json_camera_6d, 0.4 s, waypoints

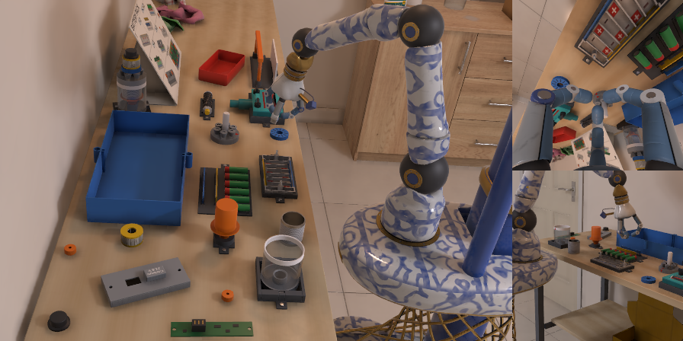R 57 -149 1751, -28 70 66, -95 -8 -31, 18, tips 0 -17 132, 15 9 132, -15 9 132. Base. Camera 994, 9 -83 -56
{"arm": {"position": [0.057, -0.149, 1.751], "rotation": [0.165, 0.713, -0.681, -0.946, -0.080, -0.313], "gripper": 0.018, "thumb": [0.000, -0.017, 0.132], "index": [0.015, 0.009, 0.132], "middle": [-0.015, 0.009, 0.132]}, "base": [0.000, 0.000, 0.000]}

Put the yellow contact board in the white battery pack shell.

{"arm": {"position": [-0.048, -0.077, 1.656], "rotation": [0.096, 0.598, -0.796, -0.977, -0.097, -0.191], "gripper": 0.018, "thumb": [0.000, -0.017, 0.132], "index": [0.015, 0.009, 0.133], "middle": [-0.015, 0.009, 0.133]}, "base": [0.000, 0.000, 0.000]}
